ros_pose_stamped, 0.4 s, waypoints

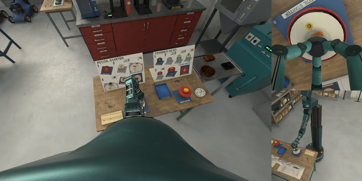R 491 23 87, 0 0 -100, 60 80 0, 22, tips 0 -19 151, 18 10 151, -16 9 151. Base. Camera 98 6 918, 51 4 -86, 9 -100 0
pose: {position: {x: 0.4905, y: 0.0230, z: 0.0868}, orientation: {x: 0.319, y: 0.948, z: 0.000, w: 0.001}}
gripper: {position: 0.0217}
thumb: {thumb_x: 0.0000, thumb_y: -0.0191, thumb_z: 0.1512}
index: {index_x: 0.0176, index_y: 0.0101, index_z: 0.1507}
middle: {middle_x: -0.0157, middle_y: 0.0091, middle_z: 0.1511}
base: {forward: 0.0000, left: 0.0000, turn_left: 0.000}

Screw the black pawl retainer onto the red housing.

pose: {position: {x: 0.4893, y: 0.0228, z: 0.0867}, orientation: {x: 0.702, y: 0.712, z: 0.003, w: 0.000}}
gripper: {position: 0.0216}
thumb: {thumb_x: 0.0000, thumb_y: 0.0121, thumb_z: 0.1310}
index: {index_x: -0.0174, index_y: -0.0139, index_z: 0.1207}
middle: {middle_x: 0.0188, middle_y: -0.0139, middle_z: 0.1221}
